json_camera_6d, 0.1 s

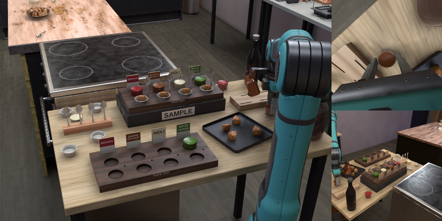R 399 -13 1515, 1 87 50, -2 50 -87, 53. Camera 1587, 0 -87 -50
{"arm": {"position": [0.399, -0.013, 1.515], "rotation": [1.000, 0.005, -0.020, -0.020, 0.496, -0.868], "gripper": 0.053}}

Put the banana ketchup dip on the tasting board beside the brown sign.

{"arm": {"position": [0.399, -0.012, 1.515], "rotation": [1.000, 0.005, -0.020, -0.020, 0.495, -0.868], "gripper": 0.050}}
